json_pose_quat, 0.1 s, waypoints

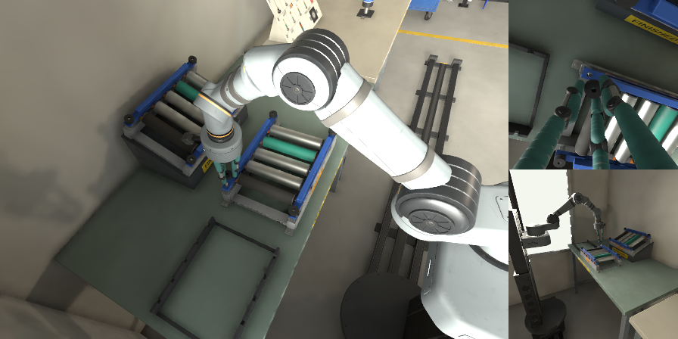R 683 16 137, 14 -4 -99, 87 -46 14, 28. Base. Camera 331 377 799, 34 -49 -80, -88 -46 -10
{"arm": {"position": [0.683, 0.016, 0.137], "rotation": [0.055, 0.854, 0.515, 0.048], "gripper": 0.028}, "base": [0.000, 0.000, 0.000]}

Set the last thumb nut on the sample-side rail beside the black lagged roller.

{"arm": {"position": [0.682, 0.017, 0.138], "rotation": [0.055, 0.854, 0.516, 0.048], "gripper": 0.020}}
